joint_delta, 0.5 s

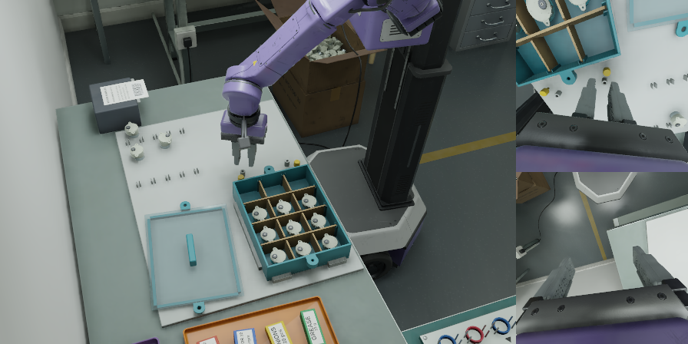R joints 156 28 54 126 -17 -79 91, 330 -75 274, 0 0 -100, 0 100 0, 94. L joints 143 32 0 104 -27 -48 -87, 477 374 88, 0 1 -100, 93 -36 -1, 22. Torso joints 719. Base. Camera 646 1285 1036, -15 -67 -73, -98 20 1

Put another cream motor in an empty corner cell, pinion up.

L286395721243552371374500 B500500500
